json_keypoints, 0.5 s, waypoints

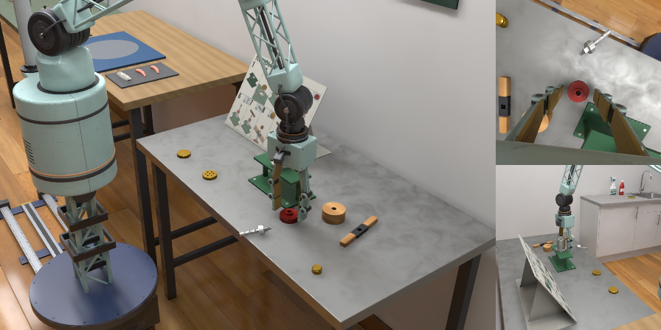R 421 -683 39, -1 0 -100, -25 97 0, 83. Camera -496 -1828 1030, 48 72 -50, 83 -56 -1
{"arm": {"points": [421.5, -683.3, 158.6, 433.9, -732.6, 38.4, 407.8, -633.2, 38.8]}}

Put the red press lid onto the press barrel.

{"arm": {"points": [421.0, -682.3, 147.7, 433.8, -732.5, 27.9, 407.9, -633.1, 27.5]}}
